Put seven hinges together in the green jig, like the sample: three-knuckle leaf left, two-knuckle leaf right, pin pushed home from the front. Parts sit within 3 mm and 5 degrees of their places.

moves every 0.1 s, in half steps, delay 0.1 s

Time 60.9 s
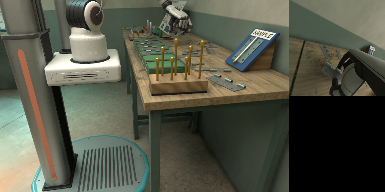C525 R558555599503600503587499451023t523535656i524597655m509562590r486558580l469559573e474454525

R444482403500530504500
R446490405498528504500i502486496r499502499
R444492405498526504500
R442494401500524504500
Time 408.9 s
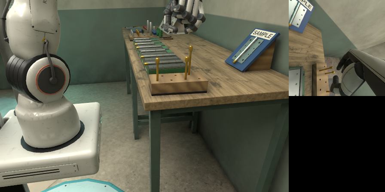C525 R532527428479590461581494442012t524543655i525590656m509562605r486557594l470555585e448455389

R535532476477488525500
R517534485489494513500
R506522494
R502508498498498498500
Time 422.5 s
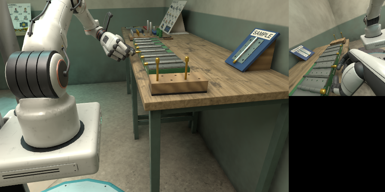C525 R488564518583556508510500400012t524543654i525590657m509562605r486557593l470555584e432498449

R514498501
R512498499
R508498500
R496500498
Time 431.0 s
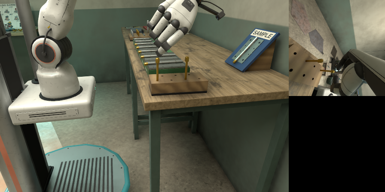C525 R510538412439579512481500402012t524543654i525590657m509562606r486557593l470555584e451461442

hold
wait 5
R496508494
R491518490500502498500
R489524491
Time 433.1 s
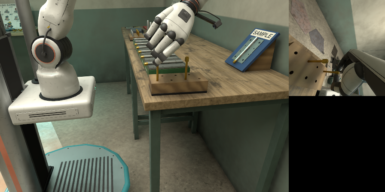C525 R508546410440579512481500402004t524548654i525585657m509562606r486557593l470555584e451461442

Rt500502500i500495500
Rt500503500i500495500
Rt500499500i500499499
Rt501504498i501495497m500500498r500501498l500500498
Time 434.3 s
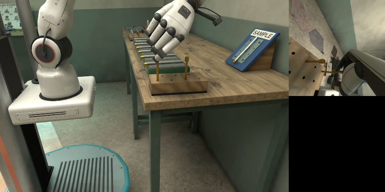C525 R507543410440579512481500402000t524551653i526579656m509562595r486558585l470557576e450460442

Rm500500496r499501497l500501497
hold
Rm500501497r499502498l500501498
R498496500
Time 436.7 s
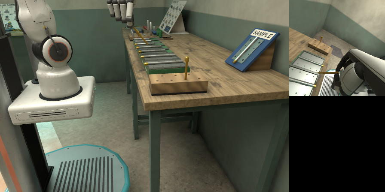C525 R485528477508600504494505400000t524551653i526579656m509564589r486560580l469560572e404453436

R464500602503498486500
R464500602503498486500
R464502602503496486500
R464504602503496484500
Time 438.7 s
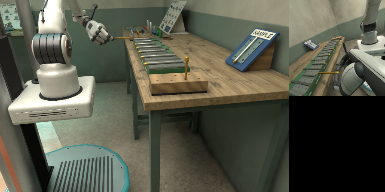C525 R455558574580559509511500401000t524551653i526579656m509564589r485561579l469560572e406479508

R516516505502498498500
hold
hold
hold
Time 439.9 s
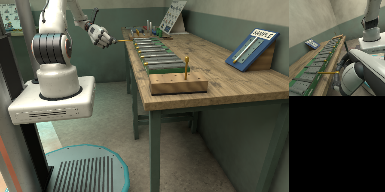C525 R458561576581557510512500401000t524551653i526579656m509564589r485561579l469560572e407482510

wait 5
R498498494500504500500
R497498490500506498500
hold
hold
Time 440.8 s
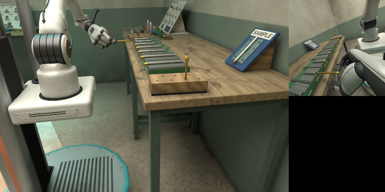C525 R457561575582557508509500400000t524551653i526579656m509564589r485561579l469560572e407482511

R500498498
hold
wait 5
R504500500
R510500503500502502500
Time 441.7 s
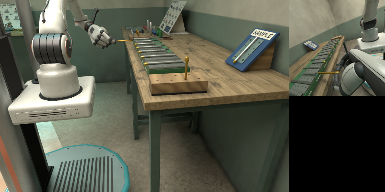C525 R457561574582557508509500400000t524551653i526579656m509564589r485561579l469560572e407483511

R512502505
R512502503
R512502501
R512502499
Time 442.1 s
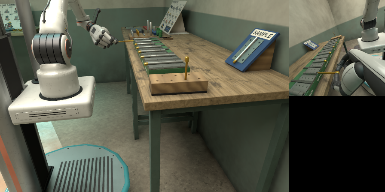C525 R460562576582557507508500400000t524551653i526579656m509564589r485561579l469560572e408484512

R510506497
R510506495
R510504495
R510502495
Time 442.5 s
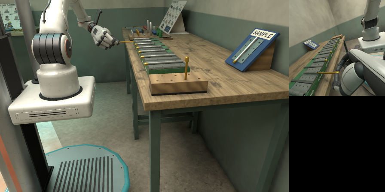C525 R462563575582557507508500400000t524551653i526579656m509564589r485561579l469560572e409484512

R508500498
R508498500
hold
hold
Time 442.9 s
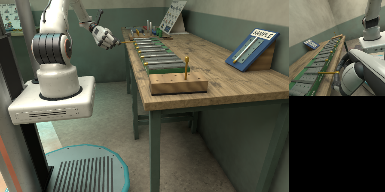C525 R464563575582557507508500400000t524551653i526579656m509564589r485561579l469560572e410484512

hold
R508498500
R516498501
R522498503
R526498503
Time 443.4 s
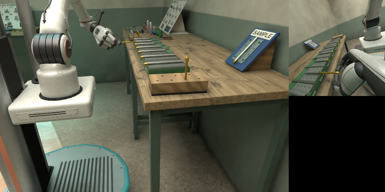C525 R465563576582557507508500400000t524551653i526579656m509564589r485561579l469560572e410484512

R534498502
R538498504
R540498504
R540498504
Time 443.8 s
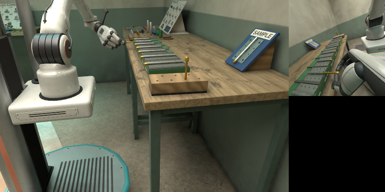C525 R472563577582557507508500400000t524551653i526579656m509564589r485561579l469560572e413485513

R536498504
R530498504
R526498503
R520498501500500500500t502509496i502491496
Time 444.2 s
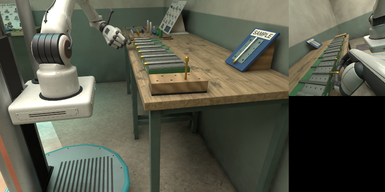C525 R480563578582557507508500400000t525551653i526579656m509564589r485561579l469560572e417486514

R512498499t501503499i501497499
Rt500499500i500501500
Rt500499500
Rt500498500i500501499
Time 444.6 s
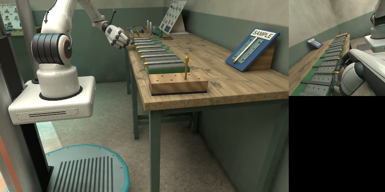C525 R483563578582558506508500400000t525550654i526580657m509564589r485561579l469560572e418487514

Rt500498499i500502499
hold
Rt500499500
R498500498t500498501i499504500m500499506r500498505l501498505
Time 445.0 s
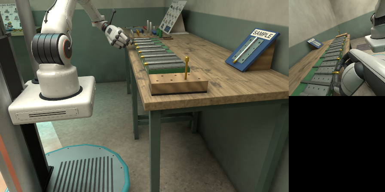C525 R483563578582557506508500400004t524548653i526582656m509564589r485561579l469560572e418486514

R488500497t500495501i499507500m500499508r501498505l500498504
R476500497t500496501i499506501m499501510r501497509l500497508
R470498506i499504501m499500509r501499506l500499505
R473500518m500499507r499500505l501500504
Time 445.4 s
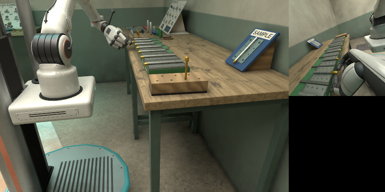C525 R481564578582557507508500400011t524544654i525589656m509563597r486558585l468557577e417486514

R484502529m500498505r499500503l501500502
R494504532m500500503r500500503l501500502
R507502522m500500502l500500502
R515500509r500499502l501500502
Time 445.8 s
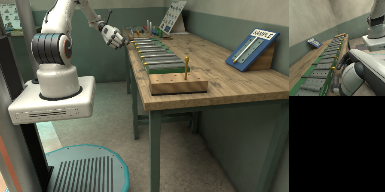C525 R477564584582558506508500400012t524543654i525590657m509561604r486558591l469556582e415491518

R518496501r500499502
R518496499l501499501
R514496499l500499501
R510498501
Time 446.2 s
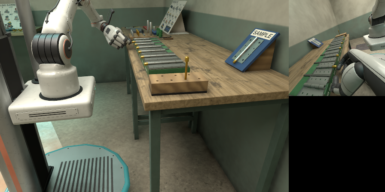C525 R480564585582558506508500400012t524543654i525590657m509562605r486557594l470556584e417493519

R510498499
R508496500
R496498498
R486500497
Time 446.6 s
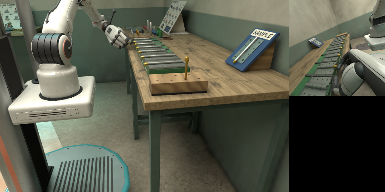C525 R482564586582558506508500400012t524543654i525590657m509562605r486557594l469555584e418493519

R486502495
hold
hold
hold
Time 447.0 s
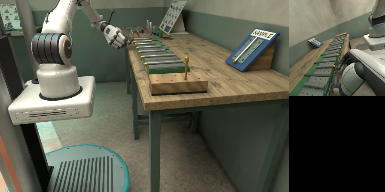C525 R480564585582557507508500400012t524543654i525590657m509562605r486557594l469555584e417493519

R503488478500500506500
R505478456501500512500
R512470433501502518500
R521472417499502522500
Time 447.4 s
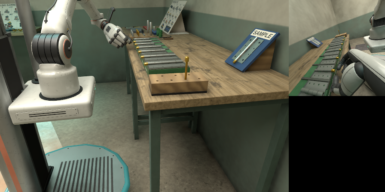C525 R480562580578562507508501400012t524543654i525590657m509562605r486557594l469555584e417487515

R531472404497502526500
R534472398498502528500
R534472396498504530500
R536474394498504530500
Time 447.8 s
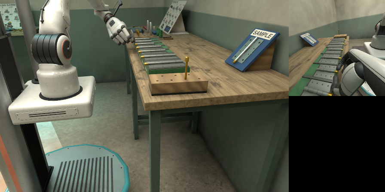C525 R487556556563577507508502400012t524543654i525590657m509562605r486557594l469555584e422467493

R538476396496504530500
R538476396496504528500
R538476398496504528500
R540476398498504528500
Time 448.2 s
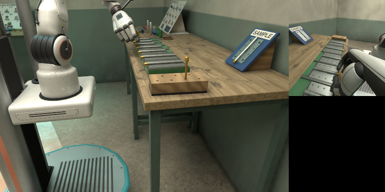C525 R493553537548588505506502400012t524543654i525590657m509562605r486557594l469555584e424460479

R540478396498504528500
R540478396496502528500
R542478395496502528500
R542480395496504528500
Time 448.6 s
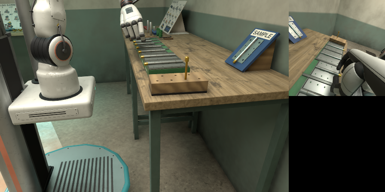C525 R500549515528596504505503400012t524543654i524590657m509562605r486557594l469555584e424455464

R542480395495504526500
R542482397495502526500
R542482395495502526500
R542482395496502528500
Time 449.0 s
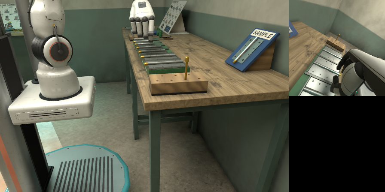C525 R508545493507600503504503400012t524543654i525590657m509562605r486557594l469555584e424454456

R542482395496502528500
R544484393495502526500
R542486393495502526500
R540486396495502526500
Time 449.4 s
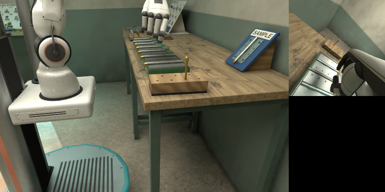C525 R516542470486599503502503400012t524543654i524590657m509562605r486557594l469555584e429454454

R542486395496502528500
R542488395496502528500
R542490395496502528500
R540492396495500526500
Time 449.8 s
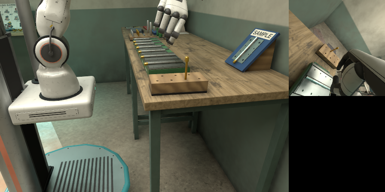C525 R524539445463593502500502400012t524543654i524590657m509562605r486557594l469555584e445458452

R540494398497500526500
R540494396497500526500
R535498404497500526500
R527502416495500522500
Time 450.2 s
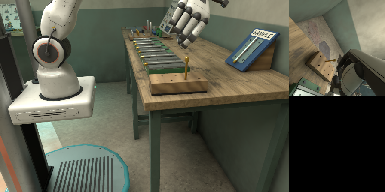C525 R531537426448585502499502400012t524543654i524590657m509562605r486557594l469555584e457464449

R520508435497500516500
R513512455499500510500
R507508476
hold
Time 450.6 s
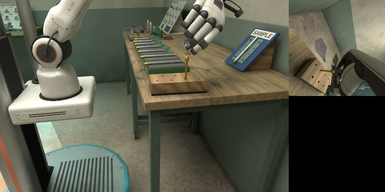C525 R534539413438578502498501400012t524543654i524590657m509562605r486557594l469555584e468471445

hold
R498498500498500500500
hold
hold
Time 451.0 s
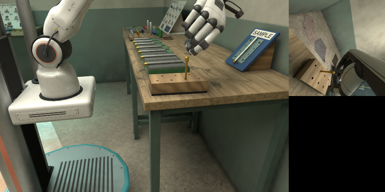C525 R534539413438578501498500400012t524543654i525590657m509562605r486557594l469555584e468471445

hold
hold
R496498500
R496498502
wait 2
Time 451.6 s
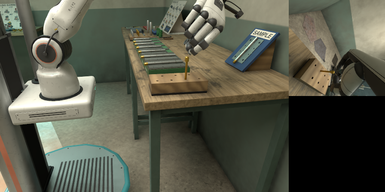C525 R534539413438578501498500400012t524543654i525590657m509562605r486557594l469555584e468471445

hold
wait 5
R494508494
R489518491
R487524491500500498500
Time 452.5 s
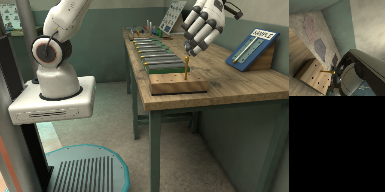C525 R533541412438578501498500400012t524543654i524590657m509562605r486557594l469555584e468471445

R490524493
R492520496
R494514498
hold
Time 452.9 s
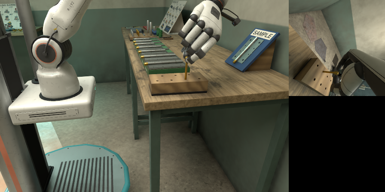C525 R532545412438579501499500400012t524543654i525590657m509562605r486557594l469555584e467470444

R496500500
R498498500
Rt500505500i501495500
hold
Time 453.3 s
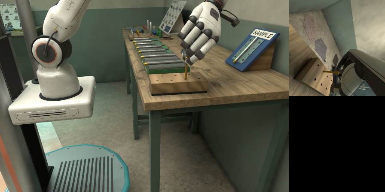C525 R532546412439579501498500400012t524543654i525590657m509562605r486557594l469555584e467470444

Ri501495500
Rt500502500i500495500
Rt500502500i500495500
Rt500502500i500495500
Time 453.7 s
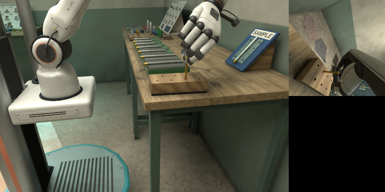C525 R532546412439579501498500400003t524548654i525584657m509562605r486557594l469555584e467470444

Rt500503500i501494499
Rt500499500i500499499
Rt501504498i501496497m500500499r500500498l501500499
Rt501509495i501491495m500500496r500500496l501501496
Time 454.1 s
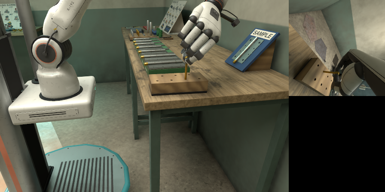C525 R532546412439579501498500400001t524549655i526581657m509562605r486557594l469555584e467470444

Rt501513494i502488494m500499495r500500496
Rt501512495m500500495r500500496l501501496
R498496500t501513495i502489495m500500495r500500496l501501497
R496490498m500500496r500500496l501501497
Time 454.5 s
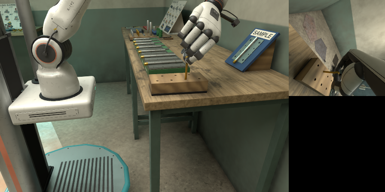C525 R532546411439579501498500400000t524551654i526579656m509561599r486557589l470557580e467470444

R496482498m500500496r500501496l500501497
R496476500i502488494m500500496r500501496l500500497
R498480500t502512494m500500496r499501496l500501497
Rm500500496r499501496l500501497
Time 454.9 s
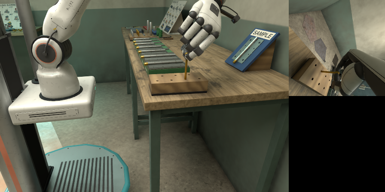C525 R531542411439579501499500400000t524551654i526579656m509562593r486558583l470558575e465469444

hold
R498498500m500502498r500502498l500501498
hold
hold
R498486500m500501499r499502499
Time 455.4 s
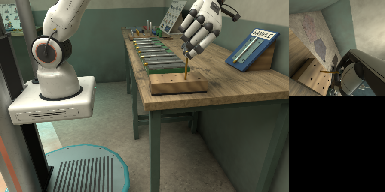C525 R531541411439579501498500400000t524551654i526579656m510563590r486560580l469559573e466469444

R498472500
R498460500
R498456502502500498500
R494456506502500492500
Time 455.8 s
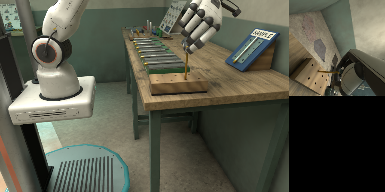C525 R531536411439579501499500400000t524551654i526579656m509564589r485561580l469560572e465469444

R487460515501498482500
R478472527502498470500
R470484540502498458500
R465496552501496450500
